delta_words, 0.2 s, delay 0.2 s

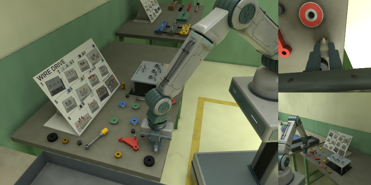R 59 646 541, 1 100 0, 97 -1 -24, 13. Base. Camera 677, -1 58 81, 100 1 0

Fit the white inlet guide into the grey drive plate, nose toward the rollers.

R left 1 up 72 away 45 cw 1 close 13 B500500500
